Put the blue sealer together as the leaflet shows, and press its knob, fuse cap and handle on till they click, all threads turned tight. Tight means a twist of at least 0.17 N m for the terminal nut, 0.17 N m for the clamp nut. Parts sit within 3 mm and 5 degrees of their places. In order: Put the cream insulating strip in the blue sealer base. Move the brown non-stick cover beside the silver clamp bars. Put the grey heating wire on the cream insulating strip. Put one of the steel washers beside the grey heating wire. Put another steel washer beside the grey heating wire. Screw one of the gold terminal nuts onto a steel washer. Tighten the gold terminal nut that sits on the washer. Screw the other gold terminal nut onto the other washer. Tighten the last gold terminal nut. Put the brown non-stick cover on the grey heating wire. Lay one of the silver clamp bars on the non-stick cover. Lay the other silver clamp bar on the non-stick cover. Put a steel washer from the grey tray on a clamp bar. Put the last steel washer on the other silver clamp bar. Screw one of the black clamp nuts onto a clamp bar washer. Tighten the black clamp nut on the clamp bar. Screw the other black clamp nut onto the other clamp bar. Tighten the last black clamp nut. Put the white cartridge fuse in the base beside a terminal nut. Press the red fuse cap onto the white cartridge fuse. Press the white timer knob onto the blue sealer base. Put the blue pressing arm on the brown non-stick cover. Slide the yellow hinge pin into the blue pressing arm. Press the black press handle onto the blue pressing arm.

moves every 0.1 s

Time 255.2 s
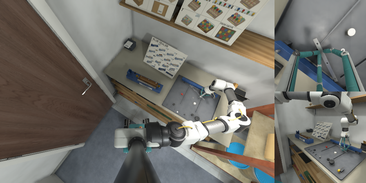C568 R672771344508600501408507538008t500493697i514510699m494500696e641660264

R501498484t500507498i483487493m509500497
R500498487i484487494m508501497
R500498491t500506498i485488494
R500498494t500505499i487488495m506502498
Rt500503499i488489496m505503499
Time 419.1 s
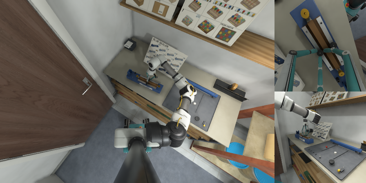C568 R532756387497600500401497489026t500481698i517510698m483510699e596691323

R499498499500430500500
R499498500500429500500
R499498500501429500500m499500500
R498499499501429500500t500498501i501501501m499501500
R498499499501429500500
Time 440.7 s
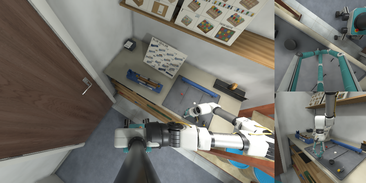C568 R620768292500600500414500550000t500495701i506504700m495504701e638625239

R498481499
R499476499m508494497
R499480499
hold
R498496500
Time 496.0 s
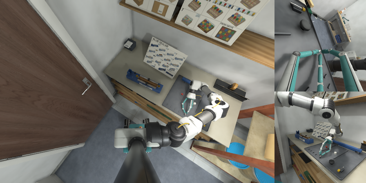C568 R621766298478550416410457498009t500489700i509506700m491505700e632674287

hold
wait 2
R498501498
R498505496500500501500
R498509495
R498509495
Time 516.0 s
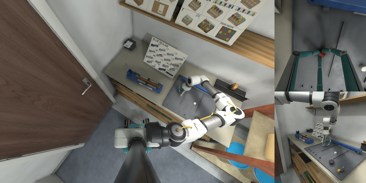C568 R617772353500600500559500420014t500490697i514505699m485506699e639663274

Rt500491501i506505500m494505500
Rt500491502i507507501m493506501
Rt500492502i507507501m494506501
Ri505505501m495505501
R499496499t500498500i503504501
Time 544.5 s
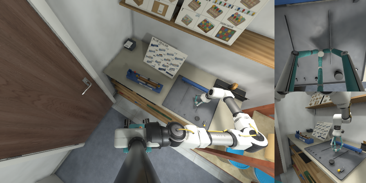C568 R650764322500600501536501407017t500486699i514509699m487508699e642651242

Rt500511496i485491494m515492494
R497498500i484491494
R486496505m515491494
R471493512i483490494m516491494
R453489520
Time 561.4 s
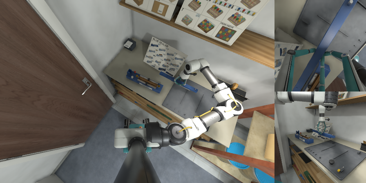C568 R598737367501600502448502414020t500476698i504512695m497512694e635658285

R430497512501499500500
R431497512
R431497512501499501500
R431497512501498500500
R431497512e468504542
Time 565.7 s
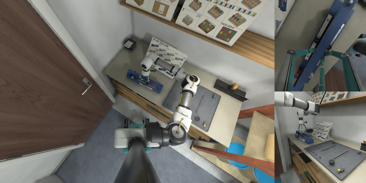C569 R520749382504600503452504412020t500476698i504512695m497512694e592669332

hold
hold
hold
hold
hold
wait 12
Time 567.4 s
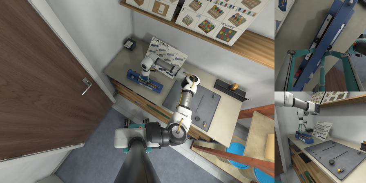C569 R521749382503600503452505412020t500476698i504512695m497512694e592669332

hold
hold
hold
hold
hold
R498498499
hold
hold
R498498499
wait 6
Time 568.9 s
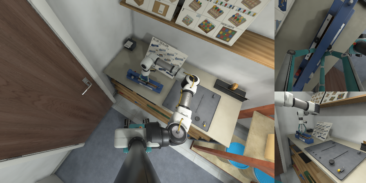C569 R520749383504600503452505412020t500476698i504512695m497512694e592669332

hold
hold
hold
hold
hold
hold
hold
hold
hold
hold
hold
hold
hold
hold
hold
hold
hold
Ri470473479m528472480
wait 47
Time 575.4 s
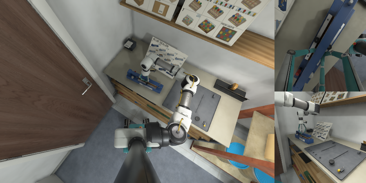C569 R520749382504600503452505412020t500476698i504512695m497512694e592669332

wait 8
R499499499t500533488i475479485m524480486
Rt500513497i490491496m509491496
Rt500499500i501500500m499500500
Rt500499500i501500500m499500500
Rt500499500i501501500m499501500
Rt500499500i501501500m498501500
Rt500496500i506502501m494502501
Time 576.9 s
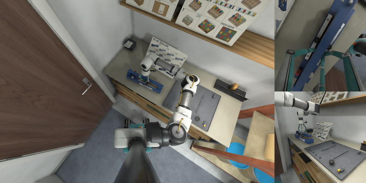C568 R520749383504600503452505412027t500472699i507514695m494515695e592669332

Rt500489500i520505503m480505503
Rt500491500i520503503m480503503
R499499499t500497501m486501503
R499498499t500502500i505499501m494500501
R499486499t500503500i502499501m498500501
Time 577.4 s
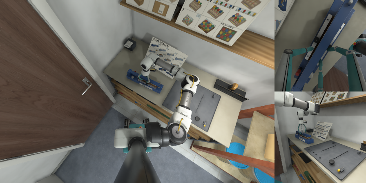C568 R520749383504600503452505412054t500465699i528517699m472517699e592669332

R499473498i502500501m498500501
R499473498
R499484498
R498494499
hold
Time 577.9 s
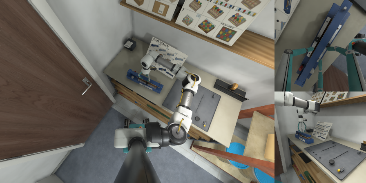C568 R520742383504600503452505412055t500466699i529517699m471517700e592665332

hold
hold
R510493497500501500500t500505500i496497500m505497500
R523488496500503500500t500510500i491494500m510494500
R543489493501506500500t500512500i490494500m510494500
R559494489501509500500t500503500i496497499m505497499
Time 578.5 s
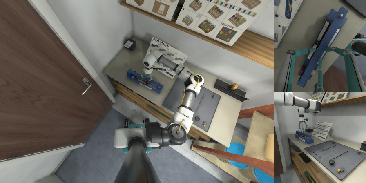C569 R527739382504600504449505414035t500476699i521512699m479512700e598664329

R569499486501511500500t500507498i490494497m510494497
R572501485501511500500t500501500i499500500m501499500
R572501483501511499500t500505499i495498499m505497499e548495456
R571500481501511499500t500499502i503502502m497502502e546493453
R570501477501512499500t500499501
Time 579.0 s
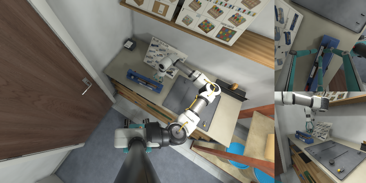C568 R557740376504600505436507423023t500481699i515509698m485509699e619662311

R570503475501512500500m497502501
R569505472501513500500
R567507469502513500500
R565509465502512499500
R564510463502512500500
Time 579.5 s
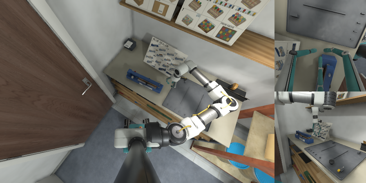C568 R587743364505600507423508437029t500479700i518510700m482511700e635660287

R562510460501512500500
R560510458501513500500
R558510455501513500500
R556509452502513500500
R554509449502513500500
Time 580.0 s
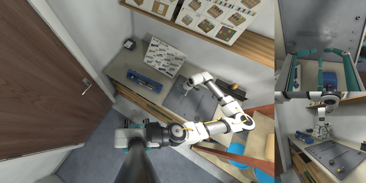C568 R613748346506599508412509453029t500479700i518510700m482511700e642656260

R551509446502513500500
R548510444501513500500e500484436
R546510442501512501500e495484439
R543510440502512501500e491484439
R541510437502512501500e488483441
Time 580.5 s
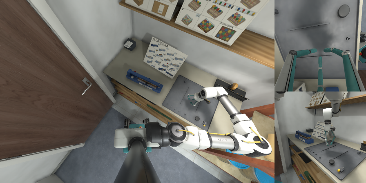C568 R634752322507599509405509470029t500479700i518510700m482511700e641648233

R538508436502512500500e485483442
R535508435502512501500e483484447
R533510432501512501500e480486448
R531509432501512501500e478488450
R528509431502512501500e476491453
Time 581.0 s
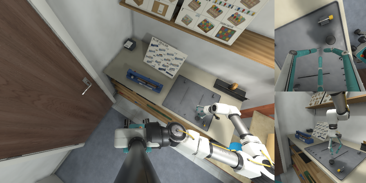C568 R649757297507599511401509486029t500479700i518510700m482511700e633641209

R526508431502511501500e474494453
R523508434502510500500e474497457
R519508440501509500500e477501465
R513511456501507500500
R508513472
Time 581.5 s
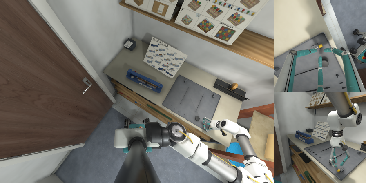C568 R660761268508599512400508503029t500479700i518510700m482511700e622639192

R504512487500502500500
R501508495
hold
hold
hold
hold
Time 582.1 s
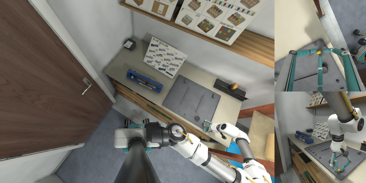C568 R661765265508599512400508505029t500479700i518510700m482511700e622640191

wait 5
R498500502
hold
R498499502
hold
hold
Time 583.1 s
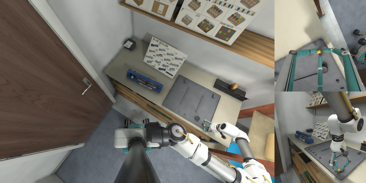C568 R661765265508599512400508505029t500479700i518510700m482511700e622640191

R499507501
R500515502500501500500
R499516502
R499511502
hold
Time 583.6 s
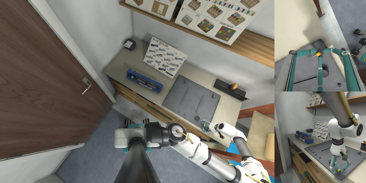C568 R661770265508599512400508506029t500479700i518510700m482511700e624642193

R499501500
hold
Rt500503500i498498500m503498500
Rt500509500i493496500m507495500
Rt500502499i497498499m503498499
Rt500507498i491495497m508495497
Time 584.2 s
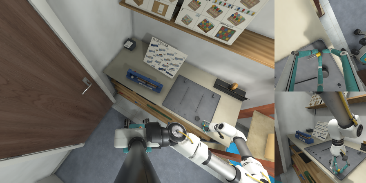C568 R661770265508599512400508506017t500485699i513507699m487507700e624642194

Rt500510496i487492495m513492495
Rt500512497i486492495m514492495
R499498501t500506498i496498499m508494497
R498495501t500506499i499500501m506493498
R498490501t500503499i498500500m505496498e499502498
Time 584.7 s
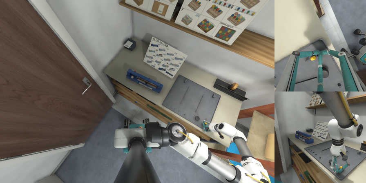C568 R661770265508599512400508506000t500492697i504502696m494503697e624642193

R499481500t500505499i495498499m507497498e495499493
R499476500t500495502i504503502m496504502
R499480500t500499501i499500501m501500501
Rt500498502i504502502m497502502
Rt500502500i498498500m502499500
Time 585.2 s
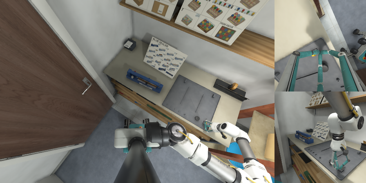C568 R661763265508599512400508506003t500491699i506503698m493504698e622639191

Rt500499501i503502501m498501501
Rt500498501i503502501m497502501
R498497501t500492501i509505501m492505501
R498496501t500489500i510506500m490506500
R498498501
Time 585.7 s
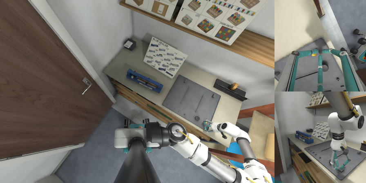C568 R661763265508599512400508506020t500483700i514508700m486508700e621639191

R499504500
R499507500
R499507501
R499503501
hold
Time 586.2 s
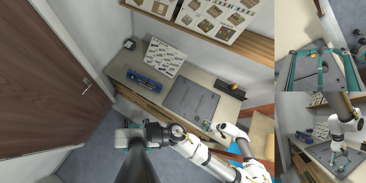C568 R661765265508599512400508506029t500479700i518510699m482510699e622640192

hold
hold
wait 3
R503498506494500504500t500503500i498499500m502499500
R507496512487500509500t500504499i495497499m505497499
R511496520480501513500t500502500i499499500m501499500
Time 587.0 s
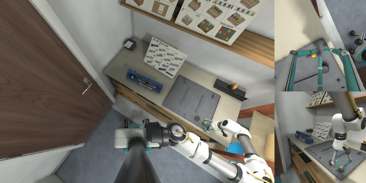C568 R663764267502600504400502505022t500482699i515509699m485509699e626640197

R512496523477501514500t500503499i497498499m503498499
R510496520480501512500t500499501i501501501m499501501
R506496515485500509500
R503496508491500506500
R500497504495500503500
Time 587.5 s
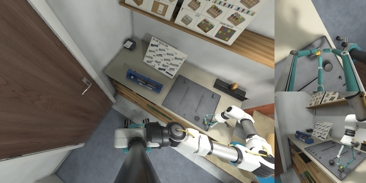C568 R665763271487597480401488507024t500481700i516509700m484509700e637643219

hold
hold
hold
R499498500500500500500
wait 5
R499499499
hold
hold
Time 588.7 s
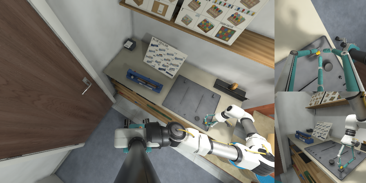C568 R665763271486597479401487507024t500481700i516509700m484509700e637644221

R498506499e502508504
R498512499
R499513499
R499509500
hold
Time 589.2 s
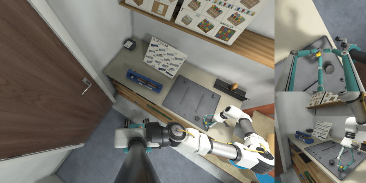C568 R665767271486597479401487507024t500481700i516509700m484509700e638646222

hold
hold
Rt500504500i497498500m503498500
Rt500506500i495497500m505497500
hold
Rt500505498i495497498m505497498
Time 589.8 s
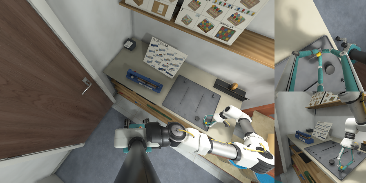C568 R665768271486597479401487507015t500486700i511507700m488507700e638646222

Rt500505498i495497498m506496498
Rt500505498i495497498
Rt500504499m505495498
hold
Ri499499500
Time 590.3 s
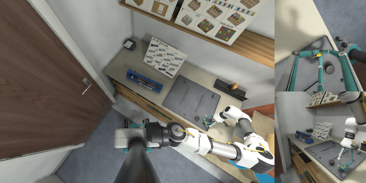C568 R665768271486597479401487507009t500488699i507504698m489508699e638646222

hold
hold
R499495499
R499490499
R499484499i498500499m504494498
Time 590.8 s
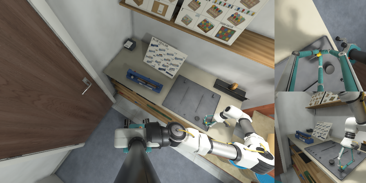C568 R665767271486597479401487507009t500488699i507504698m490508699e638645221

R498480500
R498484500
R498490500
hold
hold
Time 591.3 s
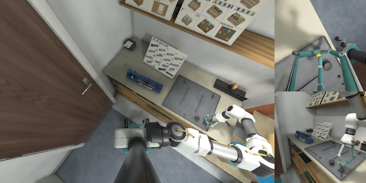C568 R665762271486597479401487507009t500488699i506504698m489507699e637644220

hold
R489496510
R477492522501500499500
R462488538502500499500e503503509
R453485547503500498500e504505512
R447484553504500498500e506509519
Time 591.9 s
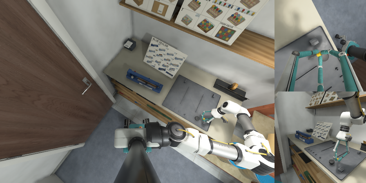C568 R655758282487597481401489507009t500488699i506504698m489507699e638644222

R444484554504500498500
R443483553504499499500
R442483552504499499500
R442483551504500498500
R441483549503500498500
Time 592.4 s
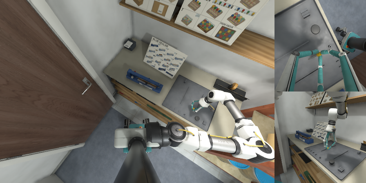C568 R634753303490599486401491506009t500488699i506504698m489507699e641647232

R439483548503500498500
R438483547504499498500
R438483546504500498500
R437483545504500498500
R436483543504500499500
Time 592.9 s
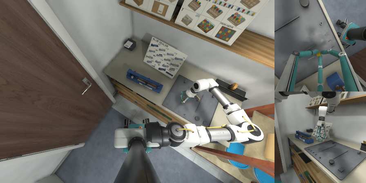C568 R606745326494599491400495505009t500488699i506504698m489507699e642653253

R435483542504499498500
R434483540504499498500
R434482539504499498500i500499500m504494498e484510564
R433482538504500498500
R432482536504500498500
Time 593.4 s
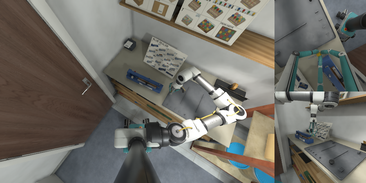C568 R581739343497600496400497504009t500488699i507504698m489507699e637659280

R431484535504500498500
R430485534504499498500
R429487533505499498500
R429491531505499498500
R427495530505500498500e452501556
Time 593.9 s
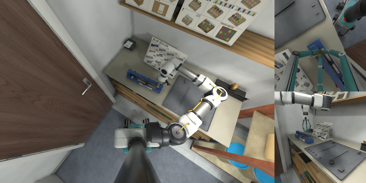C568 R549733360501600502400501503009t500488699i507504698m489506699e621662308

R427498529504500498500
R426500527504500498500
R426502525504500498500
R425502524505500498500
R424503523505499498500
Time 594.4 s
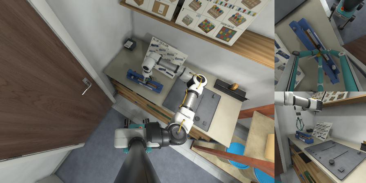C568 R519733373504600507400504503009t500488699i507504698m489506699e596662331

R424505521505499498500
R424508520505499498500
R425513518504500498500
R426517516504500498500
R430519514504500498500
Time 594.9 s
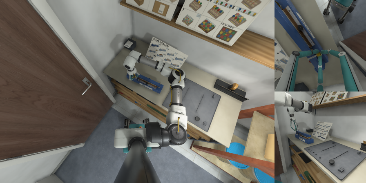C569 R487738382508599512400508503009t500488699i507504698m489506699e564664342

R436520513505499498500
R453521509
R471522505
R487517502
R496511500
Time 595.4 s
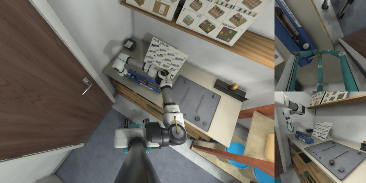C569 R470747387510598516401510503009t500488699i507504698m489506699e545668343

R499504499
hold
hold
hold
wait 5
R499499498
